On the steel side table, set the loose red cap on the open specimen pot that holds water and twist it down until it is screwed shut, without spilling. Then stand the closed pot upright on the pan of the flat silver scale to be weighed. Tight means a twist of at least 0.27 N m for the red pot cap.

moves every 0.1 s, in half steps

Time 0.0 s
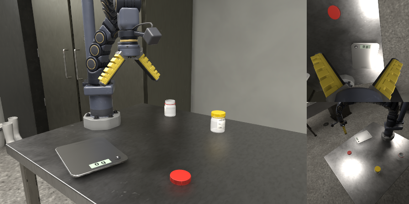C514 R486524382500600499412500452088e472463426

hold
hold
R501502496499500501500
R505508491494498503500
R511512486490498504500e506502497
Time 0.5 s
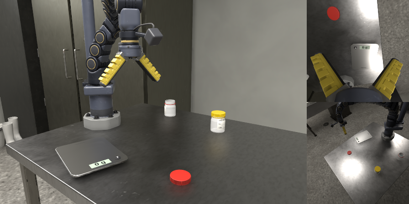C514 R487525381499600497412498452088e473463426

R515516481487496505500e507502496
R519522477485496505500e511506497
R524528475480494506500e514510497
R528532474479492505500e514512497
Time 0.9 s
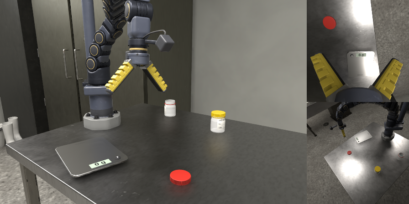C514 R491529376495599486414489450088e476464425

R533538477477488503500e517514497
R535546481477488500500e515518495
R539552488479486499500e515520495
R540560496482484496500e515524495
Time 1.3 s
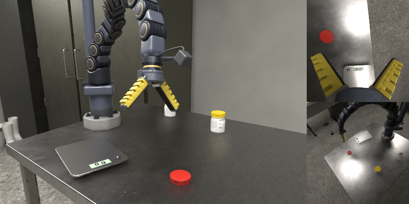C514 R498539372496595469419479445088e480468424

R541570509484482493500e515530495
R540572516488480489500e510532496
R531564516490478485500e498530493
R523554514490478482500e487526490
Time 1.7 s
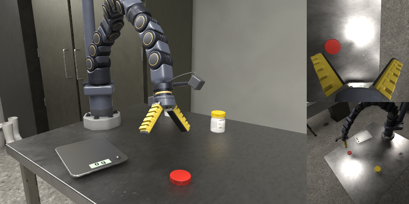C514 R506553374506592461425478437088e482475423

R516546515491478480500e483524489
R510544521494480478500e477524489
R506540525497482477500
R505534527495486479500
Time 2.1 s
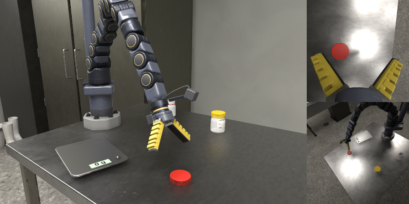C514 R509564379528587459434486426088e478481421

R502532532497488480500
R496528533501490482500
R496522530501492482500
R498518526501494484500
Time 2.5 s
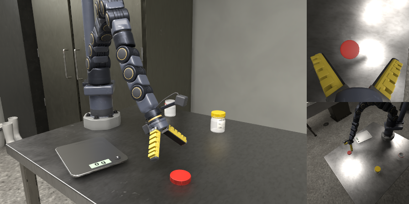C514 R509569385542582460438494422088e474485420

R496516524501494487500
R498510520500496492500
R496506513500498494500
hold
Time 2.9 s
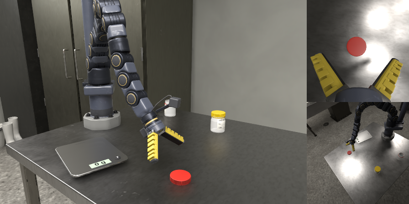C514 R508572390550578462440499420088e472487420

R499502501501500499500
hold
hold
R510518496500500500488
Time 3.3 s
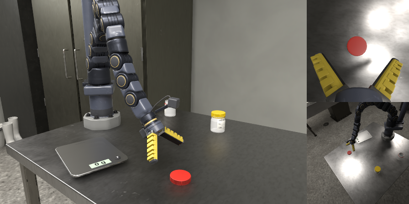C514 R508572390551578462440500420088e471488420

R520536488500500500475
R525546482
R526546478499500501492
R524540484
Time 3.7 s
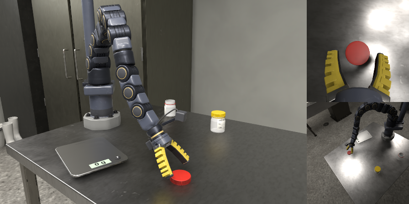C514 R513582387550578463441500420061e477497417

R518526484
R508516494
hold
R501498499
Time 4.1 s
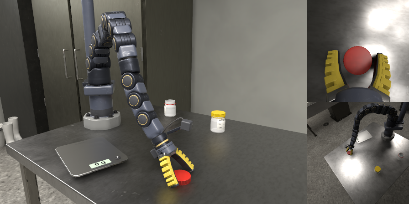C514 R516585385550578463440500420061e479501417

R501498499500500500483
hold
hold
hold
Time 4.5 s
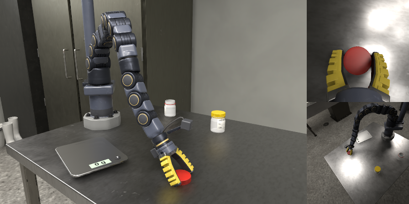C514 R516585385550578463440500420050e479501417

hold
R500502500500500500492
hold
hold
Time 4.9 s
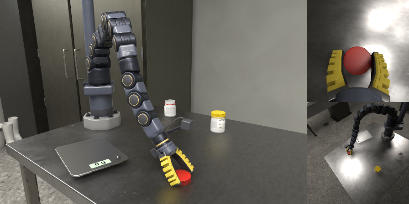C514 R516585385550578463441500420050e479501417

R504472507499488499500
R510446521499472499500
R524442550500460500500
R537452583501452501500
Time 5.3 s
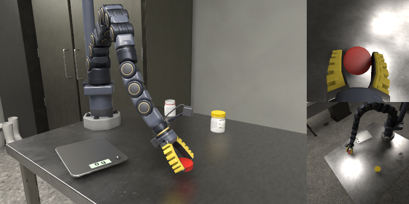C514 R517578388555577469452499412050e478493418

R546466602501450501500
R551480612501452499500e549474547
R552486619501452499500
R552488619500452500500
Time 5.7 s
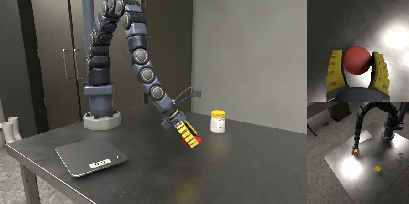C514 R528571413563578494491500400050e487485428

R548486621500452500500
R541486622501452499500
R530484622501452499500e551484571
R517484624500452500500e548484580
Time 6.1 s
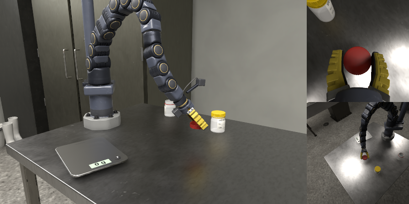C514 R537567440561578516526499404050e499482442

R503484627501452501500e540484580
R490484626501452501500e532484583
R479482624501452499500e526484586
R469484622500452500500e522486590
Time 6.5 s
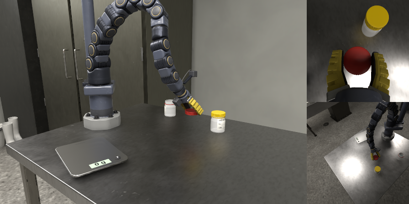C514 R535564467551578537559500419050e506478461

R466486622500452500500e518488594
R463488622500452500500e515492597
R460492623503452500500e512498600
R462498621501454501500e509502600
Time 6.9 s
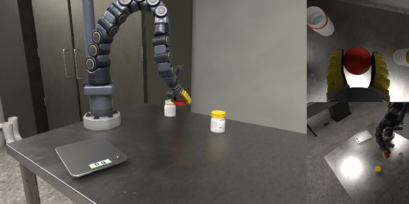C514 R526561493535578552583500445050e509476482

R461502615500456500500e506506595
R463506603500460500500e502508588
R473506577500470500500e501508568
R486504550500480500500
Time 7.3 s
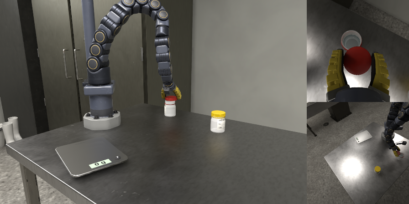C514 R519562515518578560596500471050e509477501

R492502526
hold
hold
hold
hold
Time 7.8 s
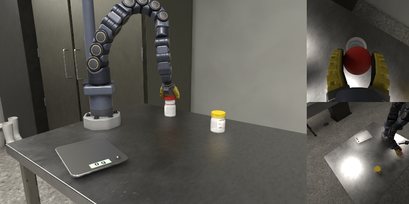C514 R518562518516578561597500475050e509477504

R497502500508500497500
R494506503515500495500
R499510510521500495500
R503514517521500495500
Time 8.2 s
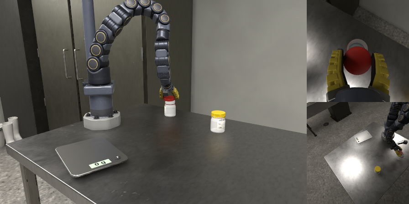C514 R517564519518571568597500475050e511482500

R505512521518500495500
R508508521513500495500
R505506518
R503504517
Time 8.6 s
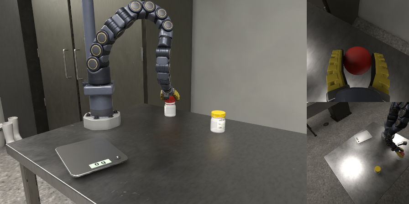C514 R519566524520564574597500475050e514487498

R503504511493500502500
R502504507486500503500
R502502504482500505500e491478536
R501504501480500506500
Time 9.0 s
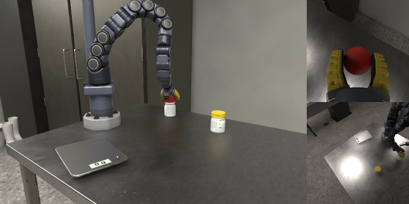C514 R519566526518571568597500475050e513484503

R500506500483500506500
R500506500486500503500
R500506500
R500504500
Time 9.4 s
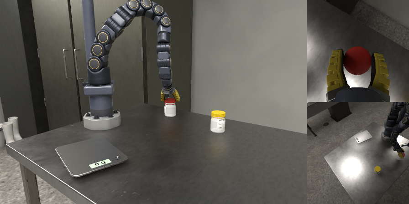C514 R519568526516578561597500475050e512482507

hold
hold
R500504500499500501538
hold
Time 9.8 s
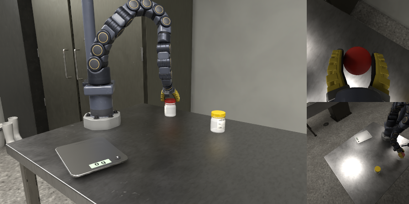C514 R519568526516578561597500475051e512482507

hold
hold
hold
hold
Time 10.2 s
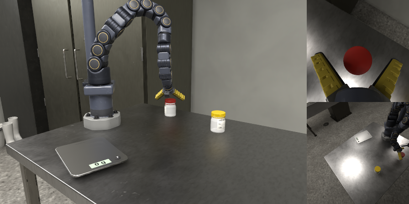C514 R519568525516578561597500475088e512482507

R500498500496492496500
R500498500488478486500
R499498501475458476500
R497500500464438468500e464492584
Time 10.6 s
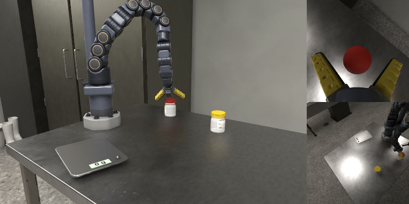C514 R519568525514582555599489492088e510481513

R497500500458424466500e453498596
R497500500457418467500e445504592
R500498500458412471500e453500572
R500498500460410475500e473488546
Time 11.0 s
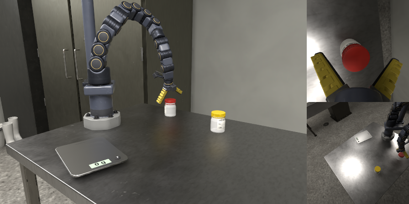C514 R519568525508594534579473556088e500481532

R499500499463406481500e481488537
R499500499464406488500e485490533
R499500499467404491500e487494531
R499502499472402495500e491498527
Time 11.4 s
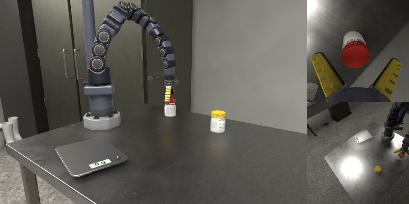C514 R519567525503599510517489598088e496479539

R499504499479402499500e496502518
R501506501489402497500e509498505
R500510500496402499500
R499512499499400499500
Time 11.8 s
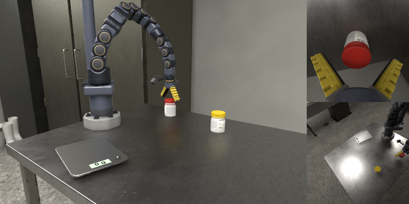C514 R519569525500600500446500584088e497479541

R501512499499396499500
R500512500501396499500e504510501
R500512500501396499500
R500512500500396500500
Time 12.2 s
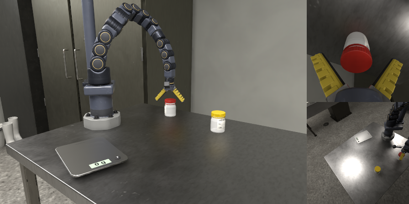C514 R519572525500600500402500522088e498480541

R500512500500398500500
R500512500501404499500e500512503
R499510501501416499500
R500508500500438500500
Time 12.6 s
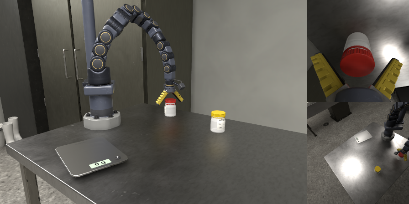C514 R519574525500600500412500453088e499483541

R499504499499460499500
R499502499499476499500
R500502500500486500500
hold
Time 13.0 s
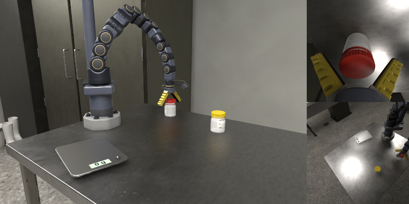C514 R519575525500600500424500435088e498484542

hold
R503508500500500500486
R504514498
R503516497
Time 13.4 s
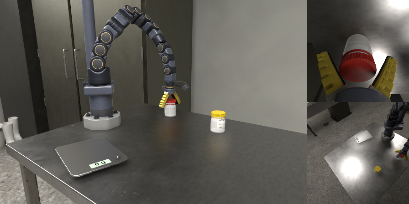C514 R519576525500600500425500434076e500485541

R501514499500502500500
R500514500500514500500
R500514500500530500500
R500512500500562500497
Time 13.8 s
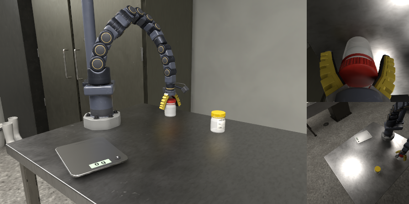C514 R520578525500600500418500443075e501486541

R499512499501592501500
R499512499500606503500e517502491
R499512499500610503500e511506494
R500510500499610501500
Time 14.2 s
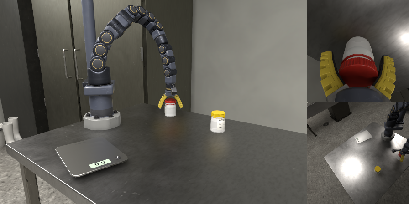C514 R520578524500600500401500513074e504484539

R497510500500610503500
R497512500500610503500
R499512499499610501500
R499512499499610501500
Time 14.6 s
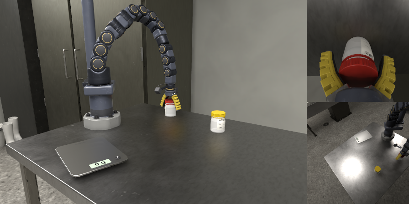C514 R520578525501600500441501581074e506483538

R499512499500610503500e506510500
R499512499500608503500e504510498
R499512499501608501500e507510496
R499512499501610501500e508508494
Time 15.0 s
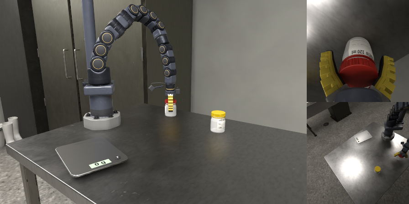C514 R520579525501600500517500599074e505484538

R499512499502610504500e510508496
R499512499501610501500e511508494
R499512499501610501500e508508494
R496512499500610503500
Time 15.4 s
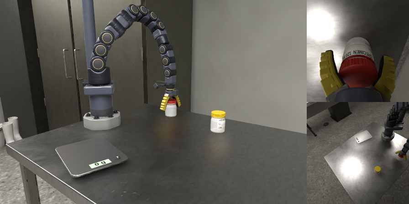C514 R520579525501600500577499563074e506484538

R496512499500610503500
R497512500501610501500
R497512500501610501500
R496512499501610501500
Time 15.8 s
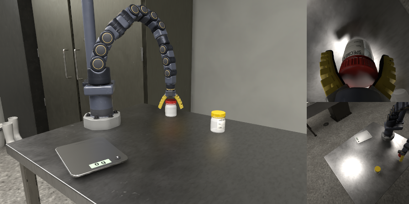C514 R520579525501600500598499478074e506484537

R496512499501604501500e506510497
R497514500501574501500
R497514500501542501500
R496514502500526503500
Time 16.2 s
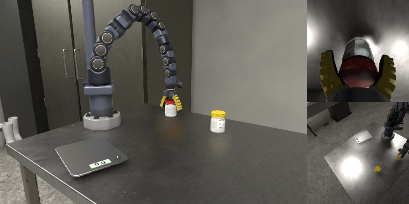C514 R520579524501600500573499432074e506484537

R496516502500524503500
R497516500501524501500
R497516500501524501500
R496518499500526503500
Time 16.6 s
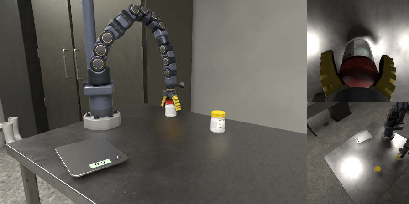C514 R520579524501600500559500419074e507484537

R496518502500524503500
R496518502501524501500
R496520502500526500500
R497520500499524501500
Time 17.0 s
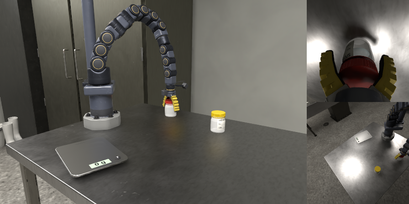C514 R520579524501600500544500410074e507484536

R497520500500524503500
R496522502501526501500
R496522502501524501500
R496524502501524501500
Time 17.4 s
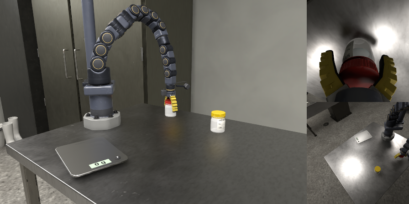C514 R520579524501600500529500404074e507484537

R497524500501526501500
R500500500500498500505
R500500500500488500500
hold
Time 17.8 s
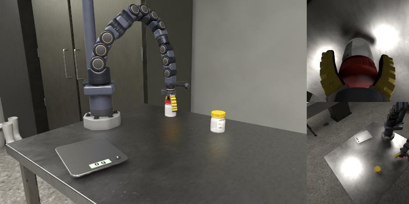C514 R520579524501600499525499403073e507483536

hold
hold
R500504500
R500502500
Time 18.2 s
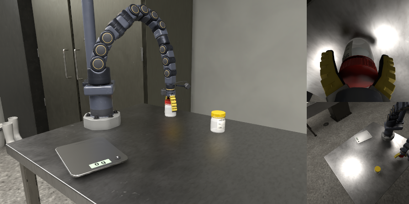C514 R520579524501600500525499403074e507483536

R500500500
R500504500
R499510499501502501500
R497518500501508501500
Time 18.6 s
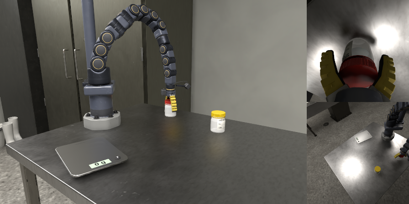C514 R520579524501600500525500403074e507483536

R497520500500520503500
R499522499500528503500
R499522499501530501500
R497522500501532501500
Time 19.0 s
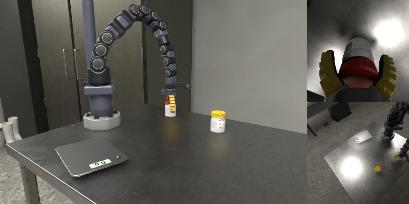C514 R520579524500600500508500400074e507484536

R497522500501532501500
R497524500499532501500
R497524500499532501500
R497524500501532501500
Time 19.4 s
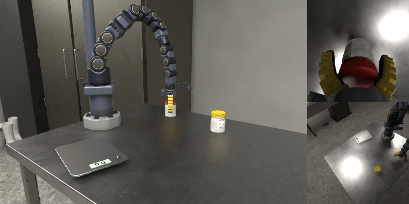C514 R520579524500600500486500401074e508484536

R496524502501532501500
R497524500500532500500
R497524503500532500500
R497524503500532503500
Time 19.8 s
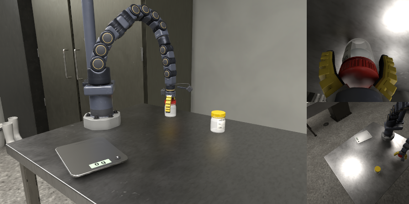C514 R520580524501600500465500406074e508484535

R497524503500532503500
R499520501500528500500
R500506503
R500498503
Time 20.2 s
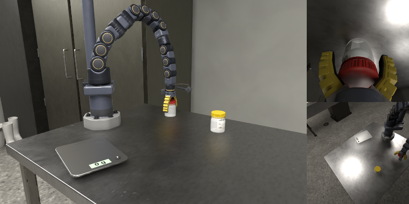C514 R519580524500600500449500414074e508484535

R500496503500502500500
hold
hold
R500494500500500500511
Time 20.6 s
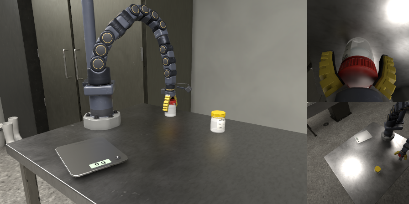C514 R519579524500600500448500414074e507483536

R500488500499500499500
R501490501493502487500e485490513
R501496501485502478500e486492517
R496500502483502478500e472504535
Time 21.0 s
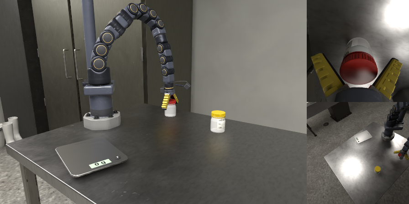C514 R520577524509599495448500415088e505481538

R494502500485502481500e448520558
R497502497485502481500e434532567
R500502500487504479500e432536559
R499504504485504478495e428542555
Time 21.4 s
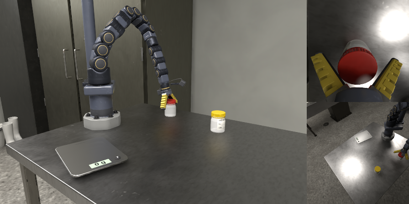C514 R519578524523596483446499416088e492487551

R497506503480504469500e402564564
R497508500477504461492e390576560
R499504501481502465500e412564540
R497504500487502479464e444544521
